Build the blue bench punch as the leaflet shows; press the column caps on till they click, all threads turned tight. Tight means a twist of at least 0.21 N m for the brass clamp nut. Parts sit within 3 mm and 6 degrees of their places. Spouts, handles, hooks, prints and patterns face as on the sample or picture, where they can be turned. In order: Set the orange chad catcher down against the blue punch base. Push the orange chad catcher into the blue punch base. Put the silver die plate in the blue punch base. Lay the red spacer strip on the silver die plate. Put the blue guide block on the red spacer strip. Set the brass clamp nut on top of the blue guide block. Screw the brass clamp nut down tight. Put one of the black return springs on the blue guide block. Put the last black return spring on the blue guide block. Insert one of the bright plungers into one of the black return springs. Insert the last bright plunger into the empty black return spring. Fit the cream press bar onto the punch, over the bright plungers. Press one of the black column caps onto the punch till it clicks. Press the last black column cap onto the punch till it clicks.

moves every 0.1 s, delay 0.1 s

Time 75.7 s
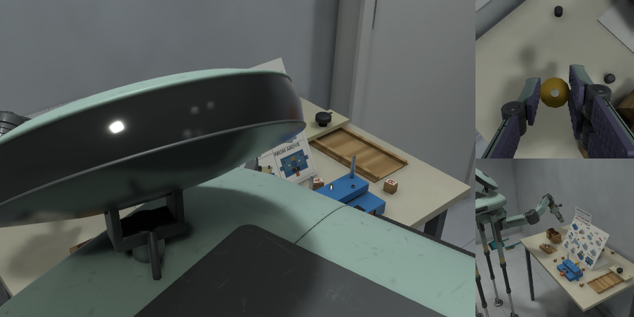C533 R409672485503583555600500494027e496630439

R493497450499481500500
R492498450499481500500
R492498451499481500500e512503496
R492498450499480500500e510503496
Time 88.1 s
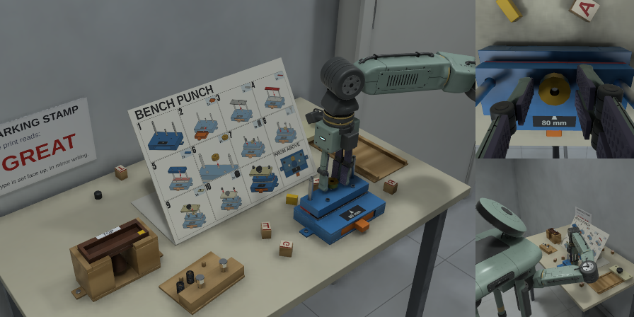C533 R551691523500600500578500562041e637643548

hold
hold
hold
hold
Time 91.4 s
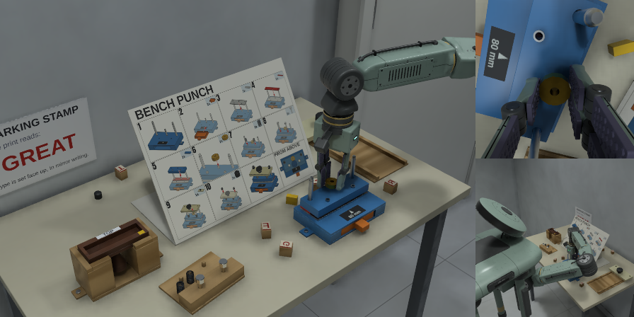C533 R551691522500600500422500563027e638630545

R500501501500517500500
hold
hold
hold
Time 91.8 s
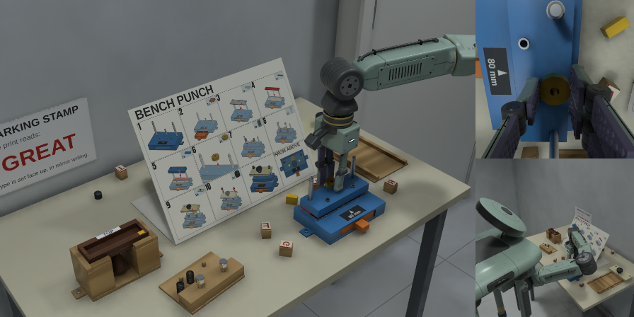C533 R551691522500600500438500578027e638628544

R500501501500500500510
hold
hold
hold
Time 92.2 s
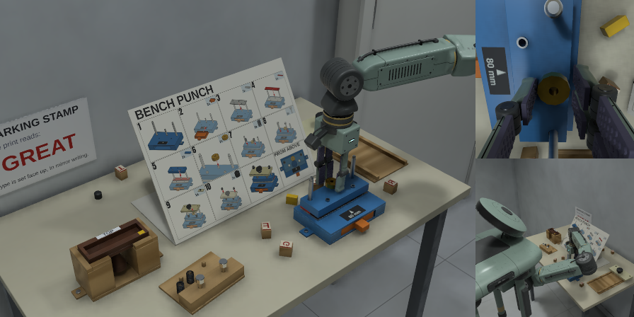C533 R551691523500600500438500578037e638628544

R500499500500494500500
R500499500500485500500
R500500500500471500500e500507503
R500501500500455500500
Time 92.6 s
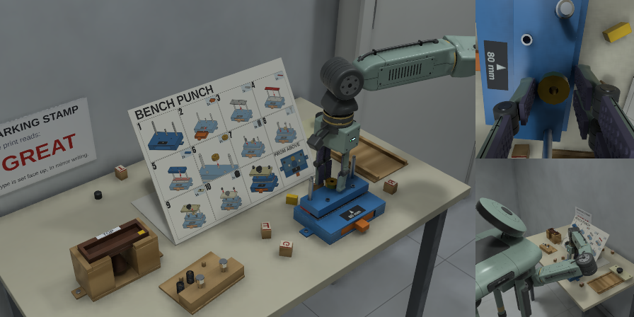C533 R551691523500600500428500569037e638629544

R500501500500444500500
R500500500500440500500e498520506
R500500500500439501500
R500500500500440500500e498515504
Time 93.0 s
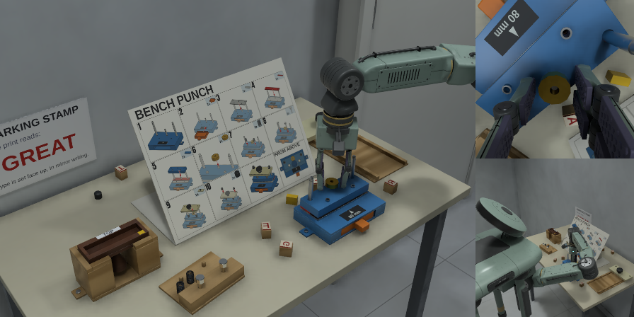C533 R551691523500600500400500499037e638636547

R500500500500440500500
R499500500501441500500e496514503
R500500500501440500500
R500500499500440500500e497512502
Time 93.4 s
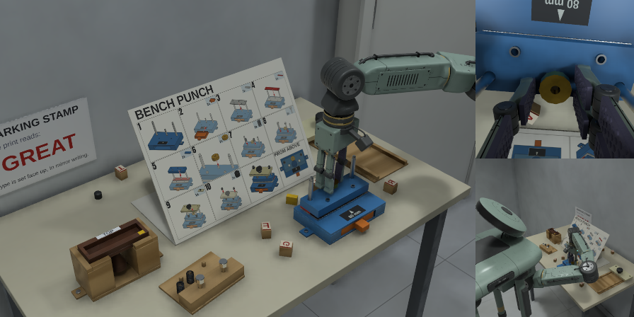C533 R551691523500600500435500424037e637642548

R500500499500440500500e497508501
R500500500500440500500e499496499
R500500500500440500500e501499500
R500500501500440500500e500504501
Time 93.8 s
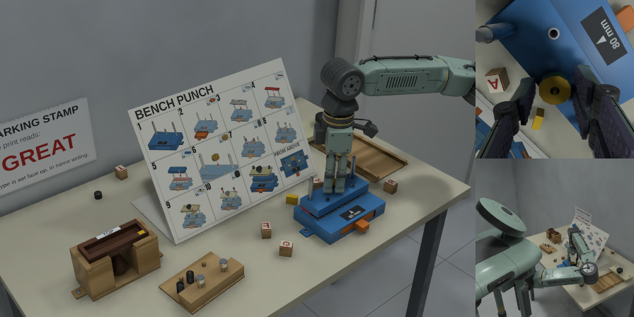C533 R551691523500600500513500401037e636645549

R500501500500440500500e502498500
R500500500501441500500e501494499
R500500500501440500500
R500500500500439500500e500500500
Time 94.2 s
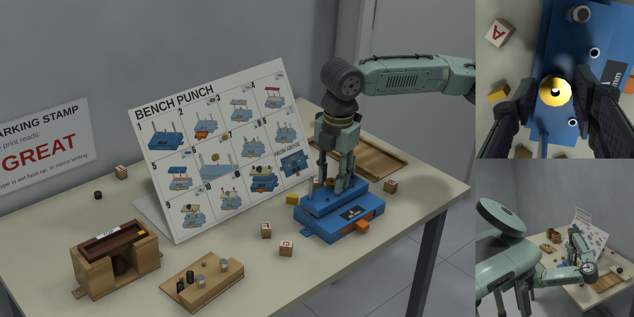C533 R551691523500600500583500444037e636644548

R500501500500441500500e501495499
R500499500500440500500
R500499500500439500500e499501500
R500501500500440500500e501495499
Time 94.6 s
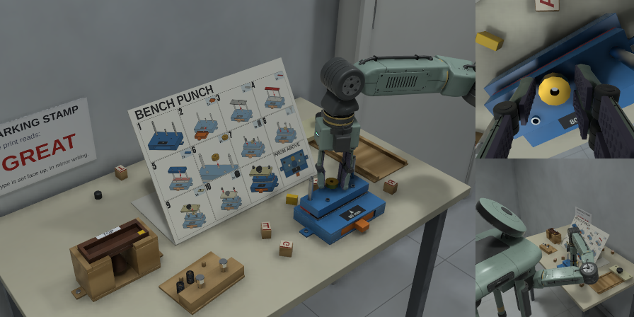C533 R551691523500600500597500525037e636646549

R501500500500440500500e502498500
R500500500500440500500
R499500500500446500500e497512502
R500501500500461500500
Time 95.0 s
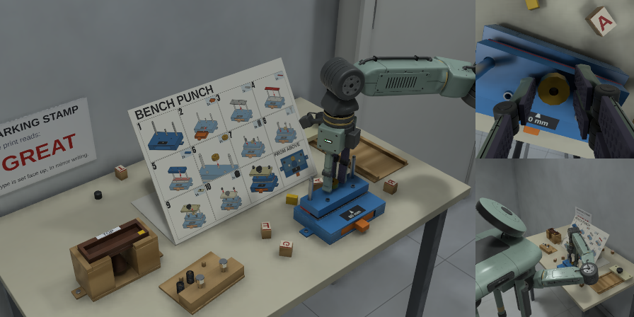C533 R551691523500600500546500589037e636646549

R500500500500476500482
R500500500500490500500
hold
hold
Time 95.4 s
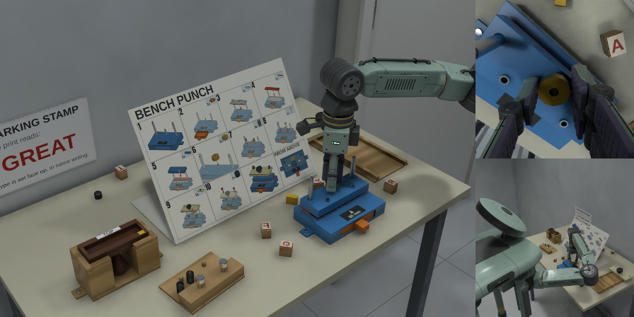C533 R551691523500600500518500598028e635649549

hold
hold
hold
hold
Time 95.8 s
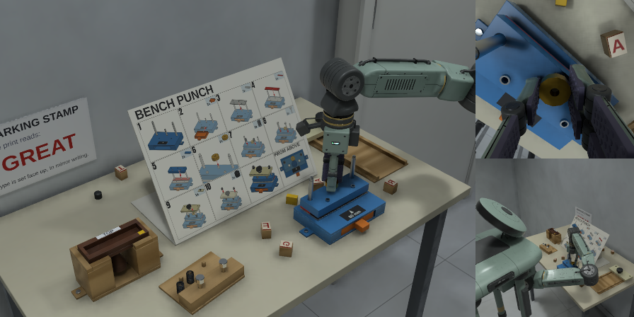C533 R551691523500600500518500598027e635649549

R500499501500505500490
R500500501500514500500e505484498
R500500501500529500500e507473496
R500500501500546500500e506473495
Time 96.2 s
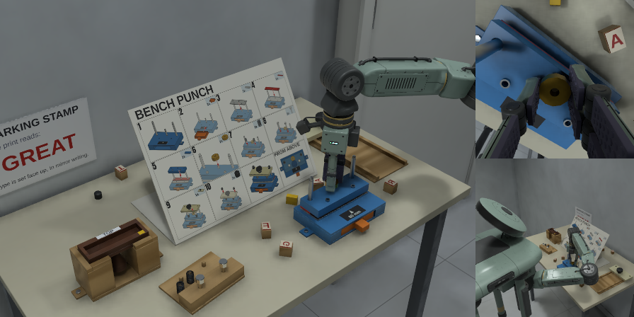C533 R551691523500600500530500595027e635647549

R500500501500557500500
R500500501500560500500e504482496
R500500500500562500500e502487497
R500500500500562500500
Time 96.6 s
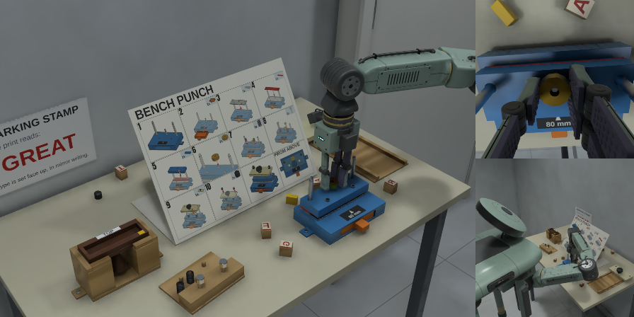C533 R551691523500600500588500547027e637638547

R500500500500562500500e502487496
R500500501500561500500
R500500501500560500500
R500500501500561500500
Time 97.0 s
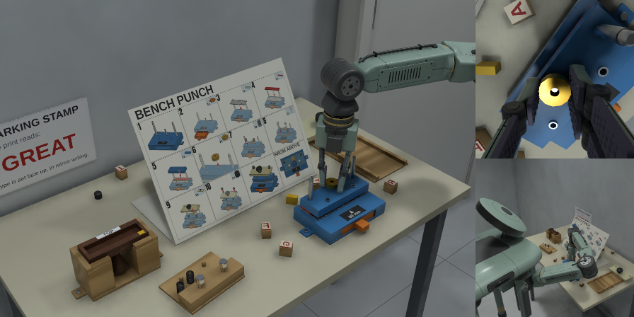C533 R551691523500600500593500463027e638633546

R499500500500561500500e500500500
R499500500500561500500
R499500501500560500500e500505502
R499500501500561500500
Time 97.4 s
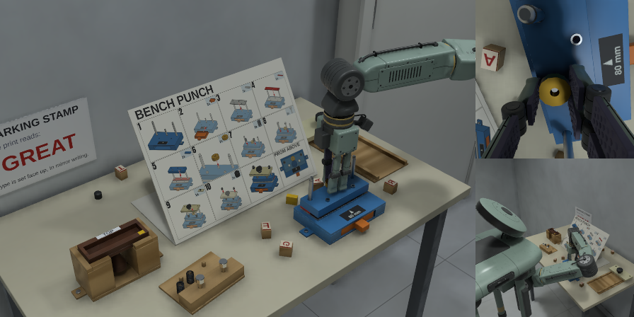C533 R551691523500600500533500406027e638631545

R499500501500560500500
R499500501500561500500e499500500
R499500501500560500500
R499500501500560500500e500506502
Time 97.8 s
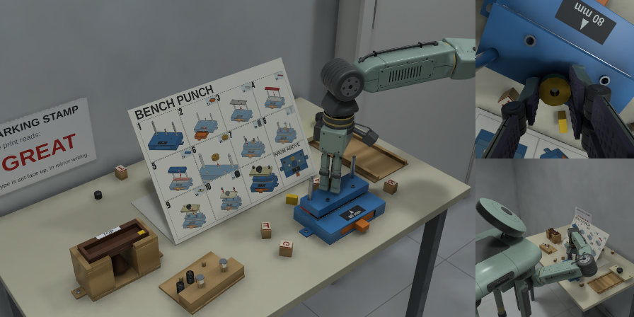C533 R551691522500600500451500413027e638630545

R499500501500561500500
R499500501500562500500e500505502
R500500501500562500500
R500500501500560500500e501496499
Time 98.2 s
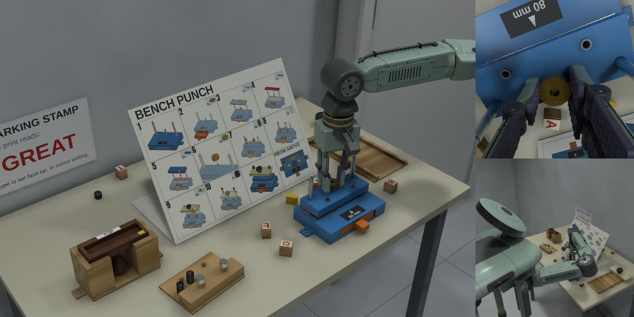C533 R551691522500600500402500480027e638631545

R500500501500560500500e499501500
R500500501500561500500
R500500501500554500500
R500500501500540500500
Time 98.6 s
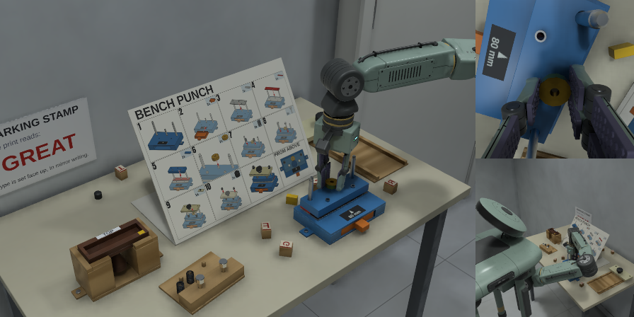C533 R551691522500600500420500560027e638631545

R500500501500524500500
R500500501500510500500
hold
hold
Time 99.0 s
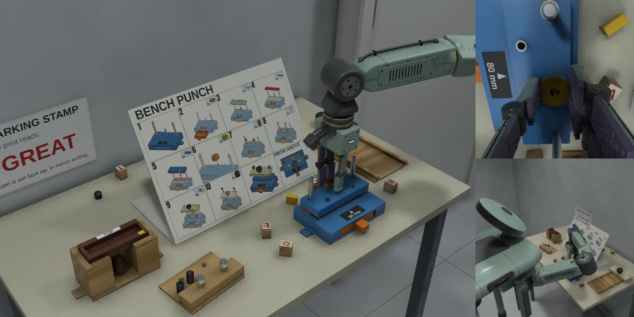C533 R551691522500600500441500581027e639628544

R500500501500500500510
hold
hold
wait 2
R500499501
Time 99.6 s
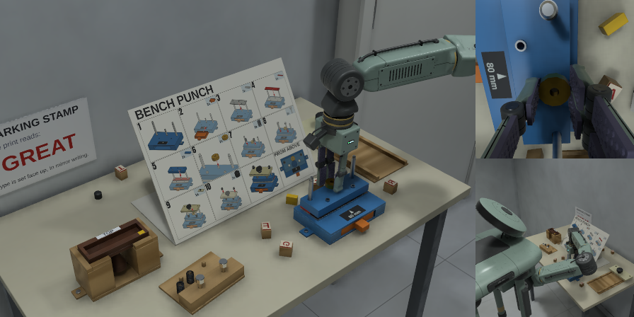C533 R551691523500600500442500581030e639628544

hold
hold
R500500500500498500500
R500500500500490500500
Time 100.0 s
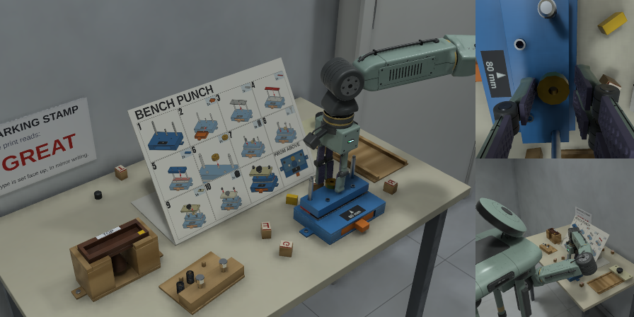C533 R551691523500600500442500581037e639628544

R500500500500479500500
R500500499500463500500e498511504
R500501500501448500500
R500501500501441500500
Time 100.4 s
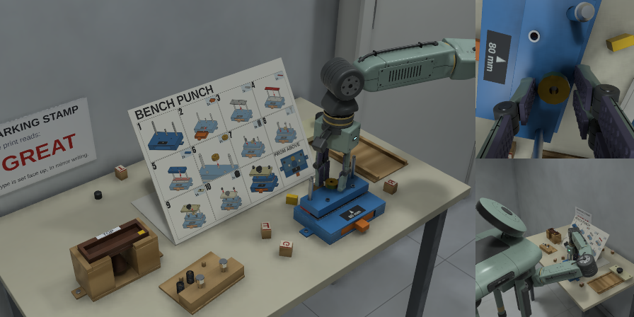C533 R551691523500600500416500553037e638631545

R500500500500439500500e497518505
R500500500500439500500
R500500500500440500500
R500501500500440500500e496515503
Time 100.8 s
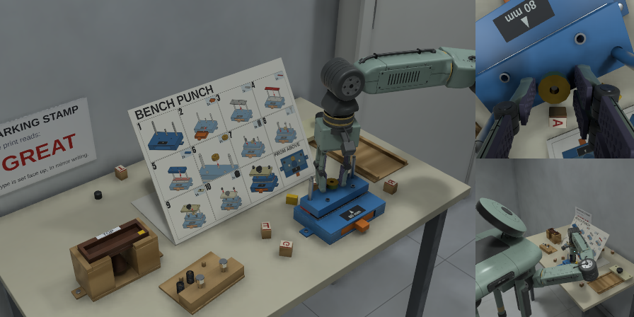C533 R551691523499600500404499472037e638638547

R500500500501439500500
R500500500501439500500
R500500499500438500500e496512502
R500500500500438499500e500498500
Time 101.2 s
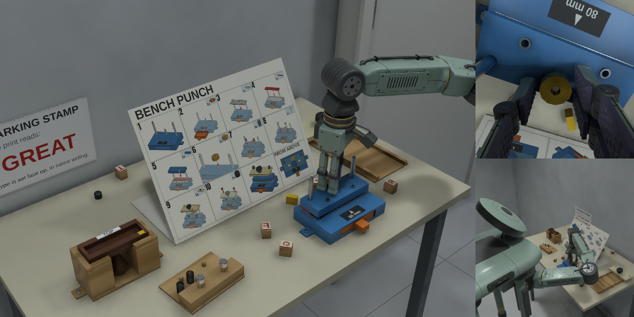C533 R551691523499600500459500409037e636645549

R500500500501440500500e500495499
R500500500501440500500
R500500500500440500500e500500500
R500500500500439500500e501494499
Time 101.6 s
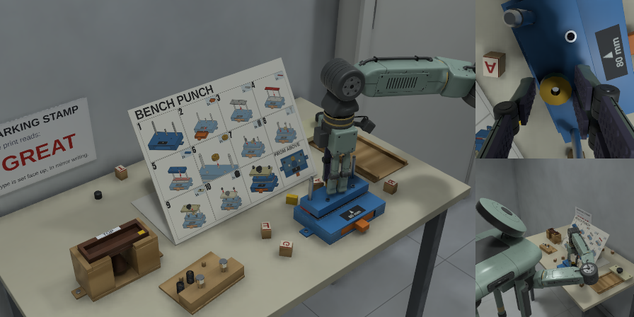C533 R551691523500600500541500409037e636646549

R500500500500439500500
R500500500500439500500e499501500
R500500500500439500500e501495499
R501500500500439500500e502498500
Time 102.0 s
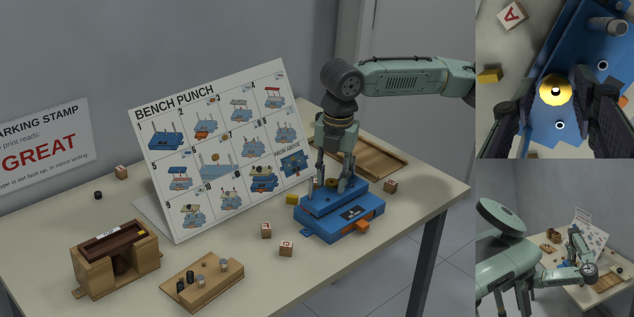C533 R551691523500600500596500471037e636646549

R500500500500439500500e498507501
R499500500500439500500e500498500
R500500500500440500500e500495499
R501499500500439500500
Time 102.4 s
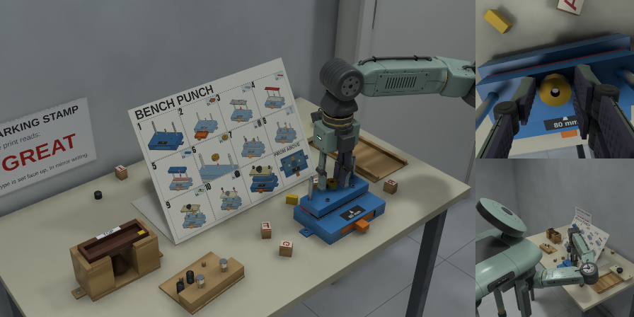C533 R551691523500600500584500554037e636646549

R500501500500442500500e498513502
R499500501500453500500
R500500500500468500482
R500500500500483500500
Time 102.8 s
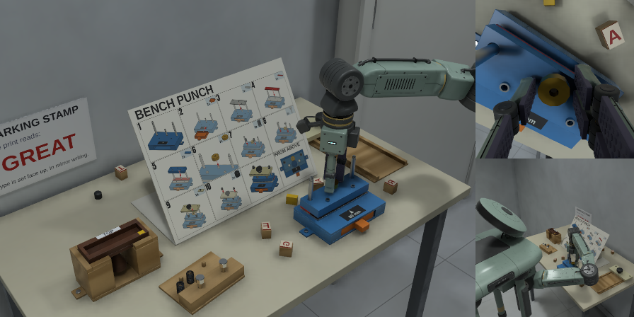C533 R551691523501600500527500596037e635648549

hold
R500500500
hold
hold
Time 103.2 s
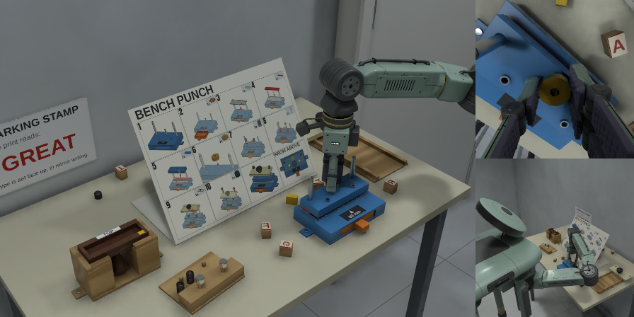C533 R551691523500600500518500598027e635650549

hold
hold
R500500501500502500500e501493499
R500500501500510500500e506482498
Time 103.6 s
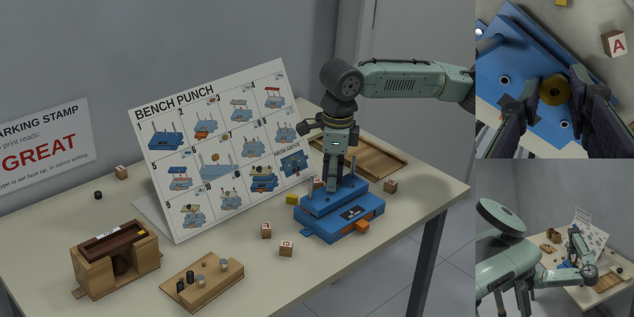C533 R551691523500600500518500598027e635650549

R500500501501521500500e507477497
R500500501500538500500e505478496
R500500501500552500500
R500500501501559500500e504482496
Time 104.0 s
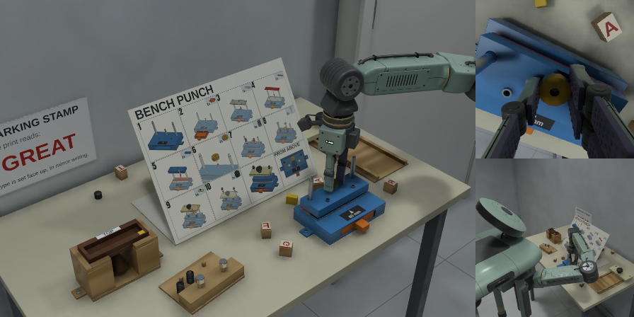C533 R551691523500600499554500584027e636643548

R500500500500560500500
R500500500500562500500
R500500500500562500500
R500500500500561500500
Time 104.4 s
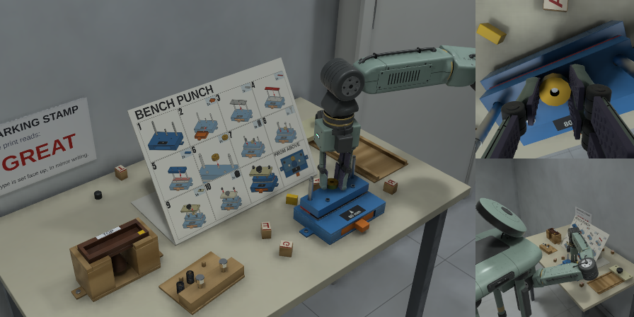C533 R551691523500600500599500515027e638637547

R500500500500560500500e501481494
R500500501500561500500
R500500501500561500500e499492497
R499500501500562500500e499505502
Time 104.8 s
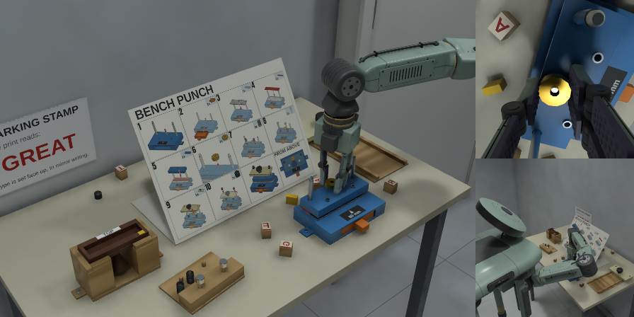C533 R551691523500600500577500436027e639630545

R499500500500561500500
R499500501500561500500e499503501
R499500501500560500500
R499500501500560500500e499506502
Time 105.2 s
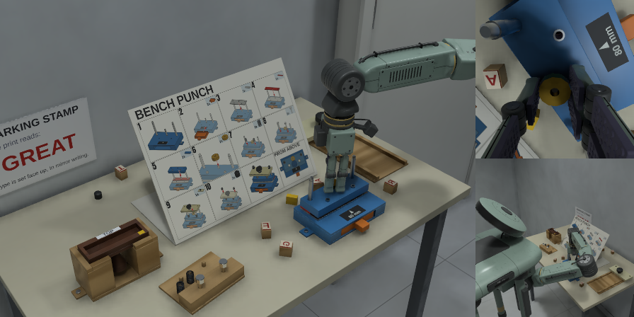C533 R551691522500600500501500400027e639631545

R499500501500560500500
R499500501500561500500
R499500501500561500500e499500500
R499500501500561500500
